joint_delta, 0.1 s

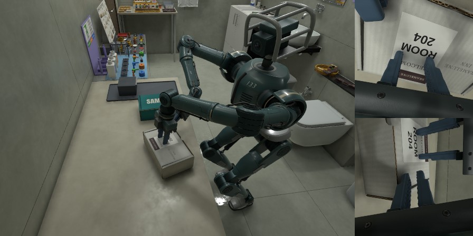R joints 113 19 -122 118 15 -49 -158, 498 58 891, 74 53 -40, 33 24 92, 11. L joints 113 26 -113 83 -76 78 -109, 547 134 888, 16 5 -99, -31 95 0, 36. Torso joints 246. Base. Camera 643 739 1525, -20 -74 -65, -97 24 2

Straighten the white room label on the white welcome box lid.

R499498496499508506499502 L482484500434495502457500 B500500500
